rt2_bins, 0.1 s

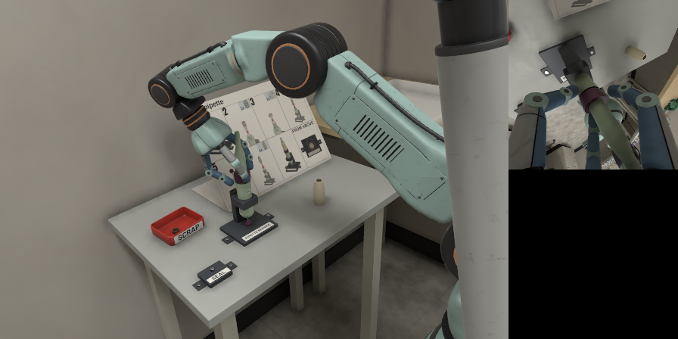R 495 -35 916, -42 -27 -86, -72 -48 50, 49, tips 0 -33 147, 28 16 147, -28 17 147. Base. Camera -106 541 1351, 62 -64 -46, -75 -65 -10

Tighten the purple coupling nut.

0 128 128 128 128 128 153 166 128 128 128 128 128 128 128 128 128 128 128 128
